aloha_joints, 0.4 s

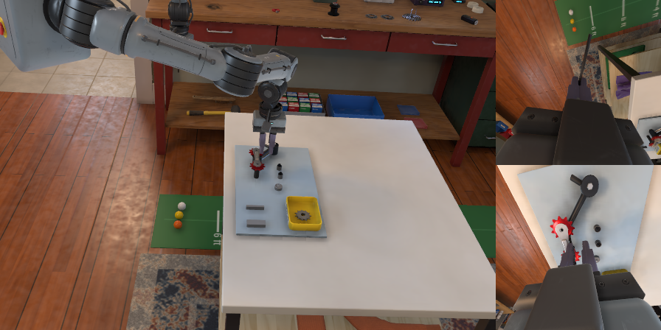R joints 69 44 -89 75 -73 -11 65, 526 -326 93, 0 0 -100, 81 -59 0, 17. L joints 74 31 -88 67 -78 -10 152, 568 246 129, 0 0 -100, 47 -88 0, 3. Torso joints 525. Base. Camera -372 -1293 984, 53 61 -59, 79 -61 7
[1.288, 0.548, -1.539, 1.165, -1.364, -0.173, 2.658, 0.04, 1.211, 0.763, -1.561, 1.307, -1.266, -0.187, 1.142, 0.18, 0.525, 0.000, 0.000, 0.000]

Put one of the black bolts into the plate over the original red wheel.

[1.288, 0.548, -1.539, 1.165, -1.364, -0.173, 2.659, 0.00, 1.222, 0.646, -1.587, 0.999, -1.226, -0.112, 0.965, 0.18, 0.525, 0.000, 0.000, 0.000]
